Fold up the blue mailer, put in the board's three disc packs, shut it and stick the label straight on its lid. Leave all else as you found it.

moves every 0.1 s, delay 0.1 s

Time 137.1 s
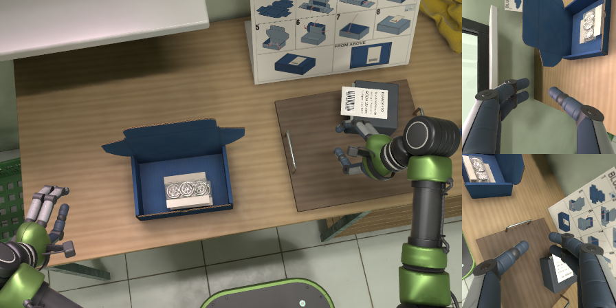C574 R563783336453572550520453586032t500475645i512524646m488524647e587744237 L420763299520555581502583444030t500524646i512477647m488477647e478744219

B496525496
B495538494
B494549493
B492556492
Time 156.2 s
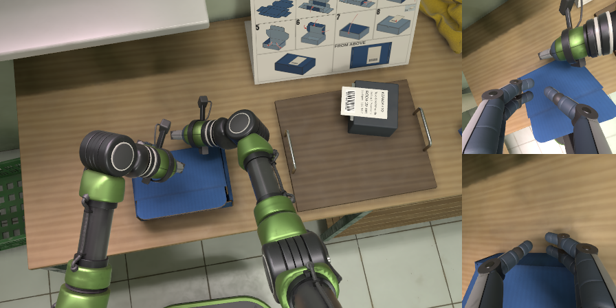C574 R478820352469590529595527516020t500481645i512518647m488518646e530733265 L466779326497593536590518460015t500517645i512484647m488484647e436742229

L519489477506533518500
R500499499 L520495475508531520500
L521499474510531521500
L521500473511530521500
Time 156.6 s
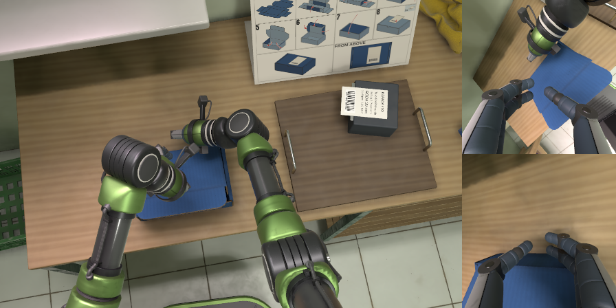C574 R478821352469591529595527516020t500481645i512518647m488518646e530733265 L472775319494589545561538431015t500517645i512484647m488484647e438742227

L521500474512529521500
L518500477510525518500
L511500485507517511500
hold
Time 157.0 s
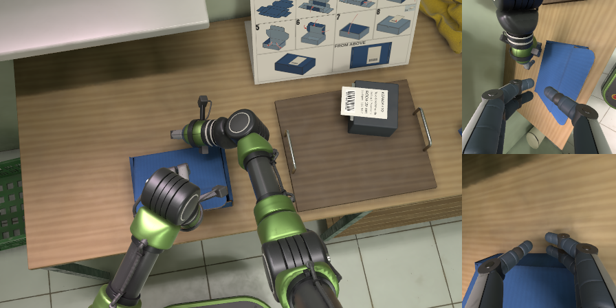C574 R478820352469590529595527516020t500481645i512518647m488518646e530733265 L480775310491580559522559423015t500517645i512484647m488484647e439743219

L500500498501502501500
hold
hold
hold
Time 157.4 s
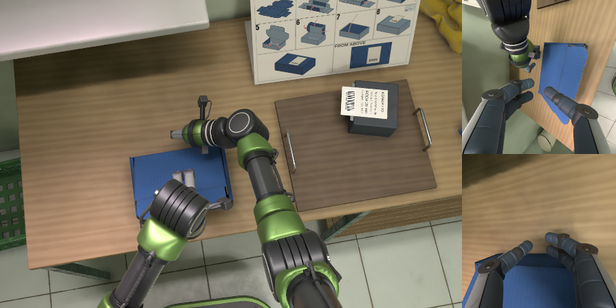C574 R478821352469591529595527516020t500481645i512518647m488518646e530733265 L481775309492578562514562423015t500517645i512484647m488484647e438744218

hold
R499498498
L500499499
hold
hold
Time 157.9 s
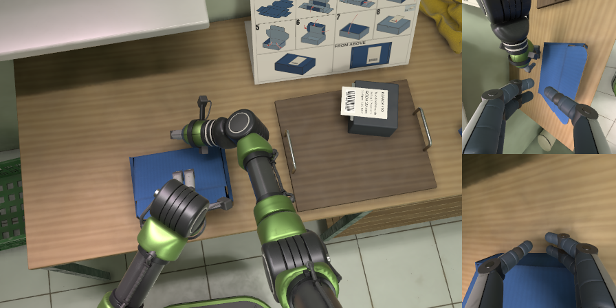C574 R478820352469591529595527516020t500481645i512518647m488518646e530733265 L481775309492578562514562423015t500517645i512484647m488484647e438744218

R500500498 L501506493t500498500i500503500m500503500
L501513487501500501500t500496500i500505500m500505500
R500500497 L501518482t500496500i500505500m500505500
R499500497 L501519482501500501500t500496500i500505500m500505500
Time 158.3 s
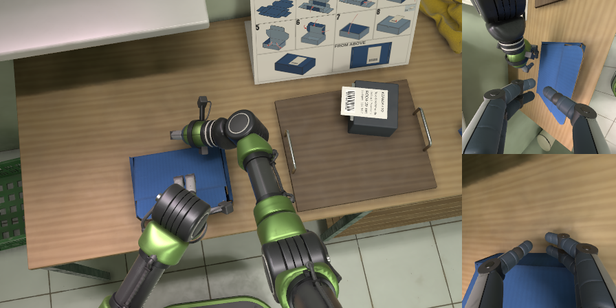C574 R478821352469591529595527516020t500481645i512518647m488518646e530733265 L481777307491578562514562423010t500514645i512487647m488487647e438744216

R499501496 L502519481501500501500t500496500i500505500m500505500
L502519482t500496500i500505500m500506500
R500501497 L502519482501500501500t500496501i500505500m500505500
R500500497 L501519483501500501500t500496501i500504500
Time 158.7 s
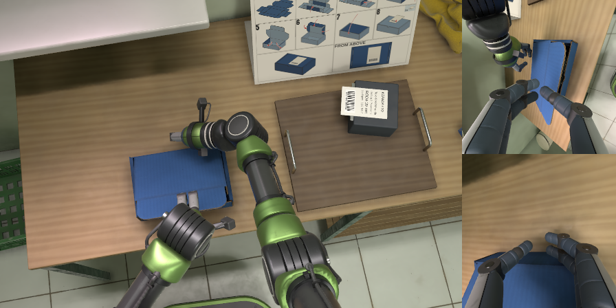C574 R477821351469591529595527516020t500481645i512518647m488518646e530733264 L482784301490577563513563424000t500509645i512493647m488493647e435744211

R500501497 L501519484t500497499i500503499m500503499
R499500497 L501517488501500500500t500490495i500509496m500508496
R499501497 L500514494t500486493i500511495m500511495
R499501496 L499510501501500500500t500481489i500515492m500515492
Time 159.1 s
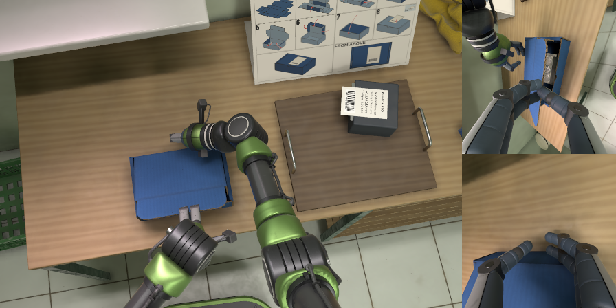C574 R477822351469590529595527516020t500481645i512518647m488518646e530734264 L482791296489577563513564425000t500505644i512497646m488497646e432744207

L499507506t500488494i500510496m500510496
R500501497 L499505507t500496498i500504498m500504498
L499502505t500502500i500499500m500499500
L499502501
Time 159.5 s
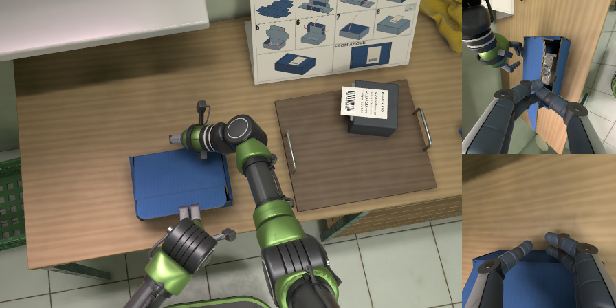C574 R477822350469590530595527516020t500481645i512518647m488518646e530734263 L482793298489576564513565425000t500504644i512498646m488498646e432744207

L500508497t500497499i500503499m500503499
Rm500500501 L500516494501500500500
L500522494504500501500m500505499
L500525496507500501500
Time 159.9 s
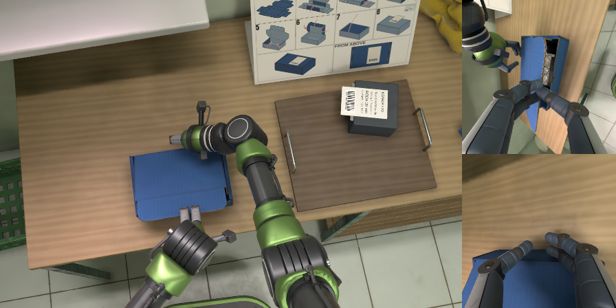C574 R477822350469590530595527516020t500481645i512518647m488519647e530734263 L482797297489576564513565425000t500505644i512497646m488497646e432744207

L500525501511500502500
Rm500498499 L500525507512500502500
R500502495499501501500 L499522514511501501500
R500503493m500496499 L499519520508501500500
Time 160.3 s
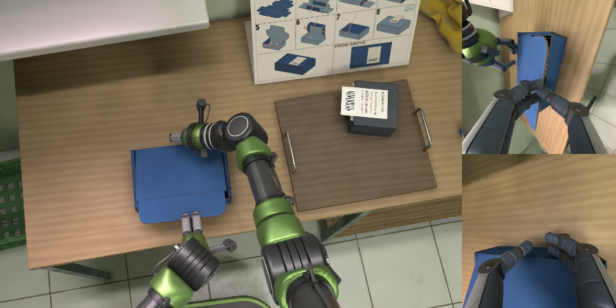C574 R477821351469590531595527517022t500481645i512518647m488522648e530733265 L481805296487568572511573433000t500505644i512498646m488498646e429744204

Rm500493498 L499513526
Rm500490498 L500507529502500499500t500495499m500502499
Rm500490498 L499503520t500494498i500503499m500503499
Rm500493498 L500498508t500493497i500503499m500503498
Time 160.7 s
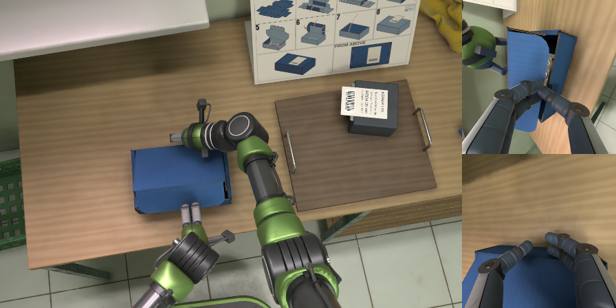C574 R477822351469590530595527517021t500481645i512518647m488519647e530733265 L480809303487565575511576436000t500507645i512499645m488499646e431744206

L501486496497500499500t500492497m500504498
Rm500496499 L502473489493500499500i500504499
L502461491488500498500t500491496i500505498m500505497
L501454500486500498500t500491496i500506497m500506497
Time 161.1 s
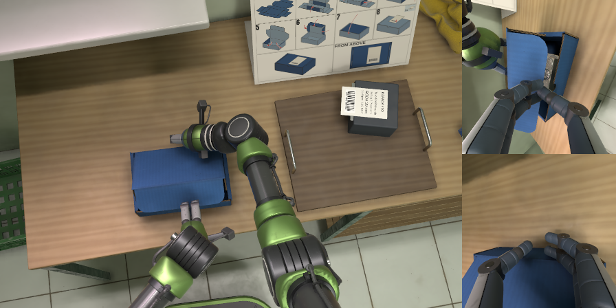C574 R477822350469590529595527516018t500481645i512518647m488515645e530734264 L481804302488569571512572432000t500505645i512498646m488499646e432744207

Rm500500501 L499452513485500498500t500491496i500507497m500507497
L497456520486500498500t500494497i500504498m500505498
Rm500501501 L497469517490500499500t500497499i500502499m500503499
Rm500502500
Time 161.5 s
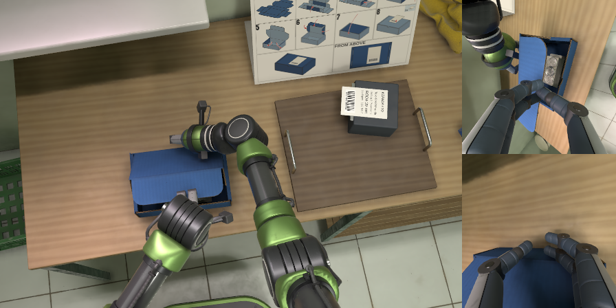C574 R477822350469590529595528516018t500481645i512518647m488514646e530734264 L480789306490580559514559421000t500505644i512498646m488499646e436744213

Rm500503500 L499494502
hold
Rm500504501
hold
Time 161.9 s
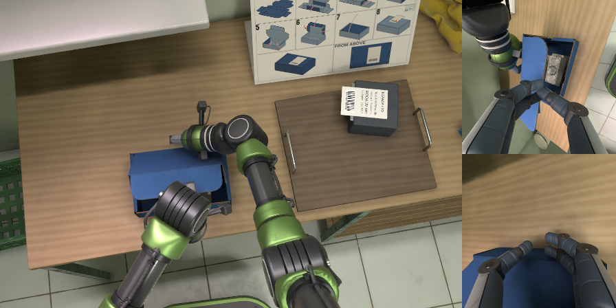C574 R477822350469590529595528516019t500481645i512518647m488516646e530734263 L480787307490582556514557419000t500505645i512498646m488498646e438744217

Rm500503501
Rm500503501 Lt500498499i500501499m500502499
hold
hold
Rm500503500 Lm500502499
Lt500499499i500501500m500501499
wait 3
L500490503t500502500i500498500m500497500
L498482509t500517502i500484502m500483502
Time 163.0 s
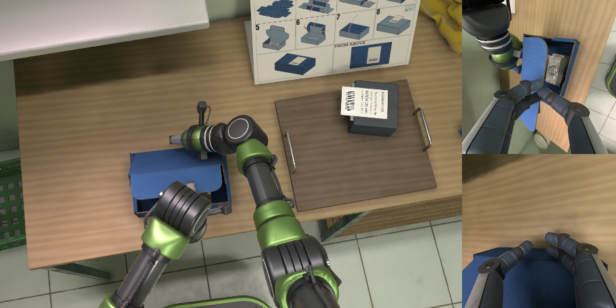C574 R477822350469590529595528516020t500481645i512518647m488518646e530734263 L480787307490582556514557419000t500506644i512498646m488498646e438744217

L492484520499501499500t500530502i500471502m500470502
L486493527498503499500t500531501i500468501m500468501
L487501523t500523499m500477499
Rm500500501 L492504513t500514498i500484498m500484498
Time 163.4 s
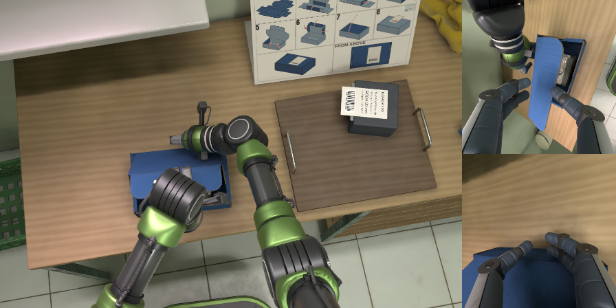C574 R477822349469590529595528516021t500481645i512518647m488519647e531734263 L478782313492583556513556418042t500533647i512473648m488473648e440743221

L498508501t500509499
Rm500499500 L500511494t500505499
L501514490
Rm500498499 L501515491t500501500i500499500
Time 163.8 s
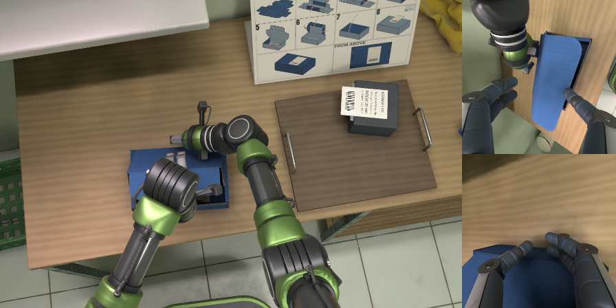C574 R477822350469590529595528516021t500481645i512518647m488520647e531734263 L476785315493583555512555418073t500548645i512458646m488457646e440743223

L501516492502500501500t500499500
L501517493503500501500t500498500
Rm500498500 L500517494504500501500t500497500
L500517496504500500500t500496501
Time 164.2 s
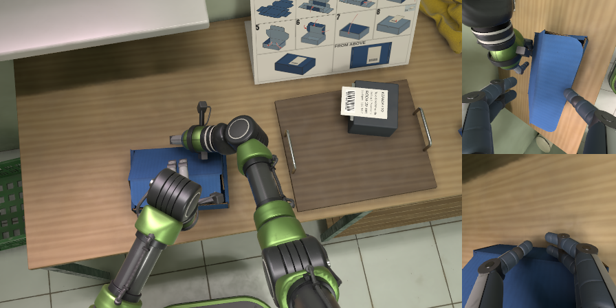C574 R477822350469590529595528516020t500481645i512518647m488519647e531734263 L476790313492582556511557418074t500548645i512457646m488457646e439743220

L499516500501498498500
L497515504498495497500t500497501
L496514508495493496500t500497501
Rm500498499 L496514509493492495500
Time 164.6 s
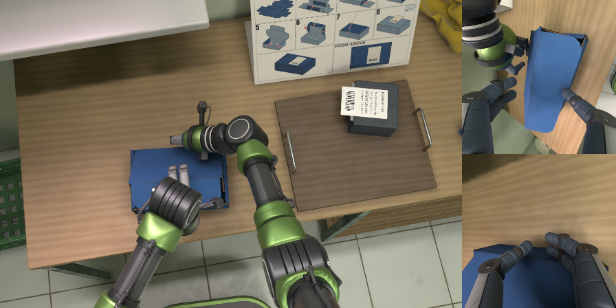C574 R477822350469590529595528516020t500481645i512518647m488519647e531734263 L476796312492582557514558420071t500545645i512457646m488457646e438744218

L495515510489491492500
L493516512485489490500
L491516513483488487500
L490516513482487486500t500497500
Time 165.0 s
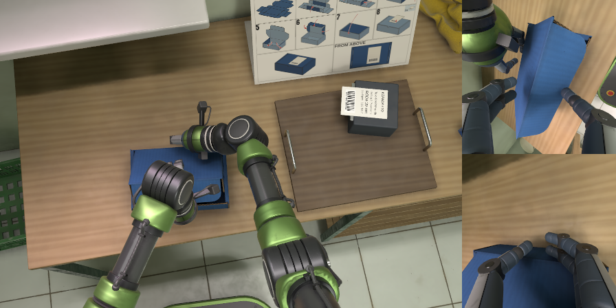C574 R477822350469590529595528516020t500481645i512518647m488518646e531734263 L475802315493589546527546415070t500545646i512457646m488457646e440742225

L490515512482488485500
L491514511483489485500
L493511508488491487500
L494509505494491491500
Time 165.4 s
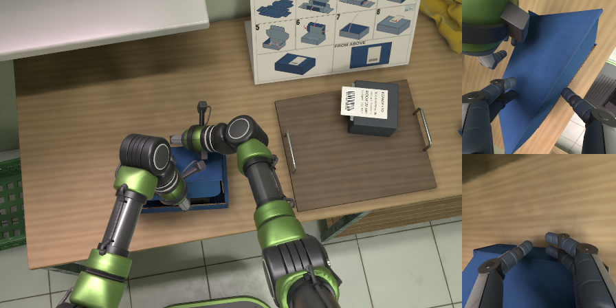C574 R477822350469590529595528516020t500481645i512518647m488517646e531734263 L472807319505597525546520413071t500545646i512457646m488456646e440739237

L496508500500494495500t500498500i500501500m500503501
L498508497502496499500t500495499i500504500m500507501
L499508495503499501500t500494499i500505500m500509501
Rm500500501 L500508495503499501500
